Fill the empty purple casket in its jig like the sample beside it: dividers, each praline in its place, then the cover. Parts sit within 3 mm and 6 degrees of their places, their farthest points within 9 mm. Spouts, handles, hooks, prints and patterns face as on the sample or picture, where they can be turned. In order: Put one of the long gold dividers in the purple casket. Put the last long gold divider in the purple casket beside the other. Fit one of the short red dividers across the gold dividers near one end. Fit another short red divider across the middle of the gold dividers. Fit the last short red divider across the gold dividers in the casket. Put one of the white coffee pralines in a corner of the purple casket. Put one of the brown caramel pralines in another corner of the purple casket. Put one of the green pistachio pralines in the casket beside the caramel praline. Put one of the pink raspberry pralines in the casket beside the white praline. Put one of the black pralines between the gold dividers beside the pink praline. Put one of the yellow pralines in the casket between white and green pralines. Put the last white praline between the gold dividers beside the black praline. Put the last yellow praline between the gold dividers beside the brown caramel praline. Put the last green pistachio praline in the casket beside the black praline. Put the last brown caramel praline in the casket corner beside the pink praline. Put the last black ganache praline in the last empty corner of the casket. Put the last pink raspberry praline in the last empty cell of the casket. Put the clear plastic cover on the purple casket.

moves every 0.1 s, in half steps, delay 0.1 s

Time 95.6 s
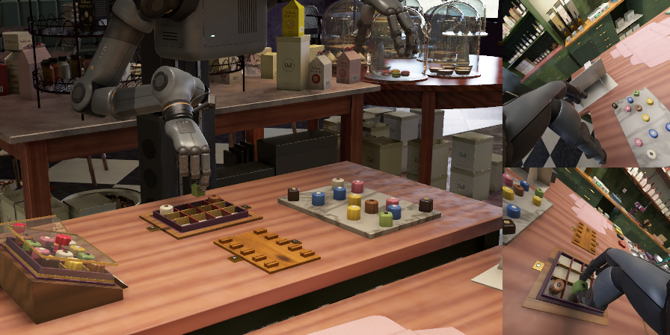C516 R472610619500600498536498407007t517529623i525562625m506544566r487541559e402579707 L571544646500600500427500569096t517513622i529394623m506393625r482393621e584503747

hold
R502508500
R502518500500498498500
R502524502
R500526502
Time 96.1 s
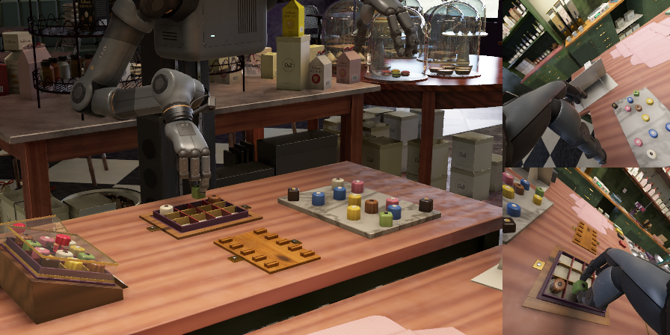C516 R472612619501600498537498407007t517529623i525562625m506544566r487541559e402579707 L571543647500600500427500569096t517513622i529394623m506393625r482393621e584503747

R500524500
R500516500t501504499i499495498m500500499r500501499
R500510500t501501500i500498500m500500499r500501500
Rt500499500i500501500m500500501r500499500
R500502500t500499500i500502500m500500501r500499501
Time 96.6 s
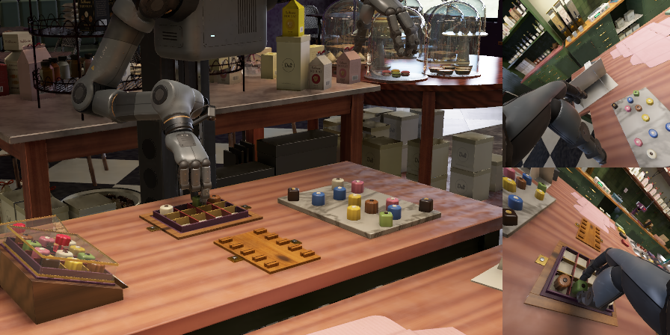C516 R472617619501600498537498407008t517528624i525562625m506544565r487542558e402580709 L571543647500600500427500569096t517513622i529394623m506393625r482393621e584503747

Rt500498500i500502500
Rt500498500i500503500
Rt500495500i501508500m500500501r500500501
Rt500495500i501509500m500499505r500499504
Rt500497500i500505500m500500506r500499505
